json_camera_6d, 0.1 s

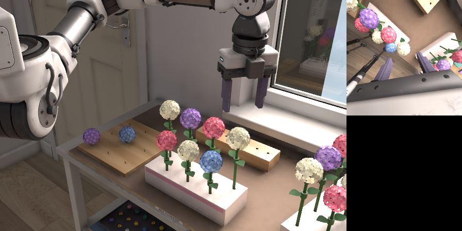R 150 -26 783, 0 87 49, 97 -12 21, 66. Base. Camera 1408, 0 -88 -48
{"arm": {"position": [0.150, -0.026, 0.783], "rotation": [-0.239, -0.476, 0.846, 0.971, -0.117, 0.209], "gripper": 0.066}, "base": [0.000, 0.000, 0.000]}

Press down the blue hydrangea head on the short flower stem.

{"done": true}
